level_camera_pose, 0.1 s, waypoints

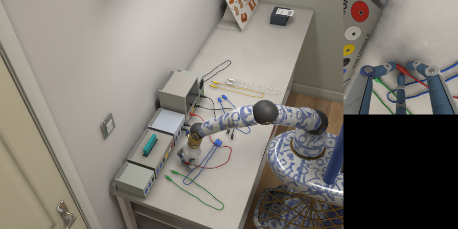R -35 1449 1103, -23 97 8, 92 25 -30, 26, tips 0 -20 146, 18 12 147, -18 11 147. Base. Camera 2287, -6 71 70, 100 8 0
R491862526477597508592525470026t500500500i500500500m500500500 B500500500

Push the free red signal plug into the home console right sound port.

R491863526475597508592526470030t500501501i502503501m498503501
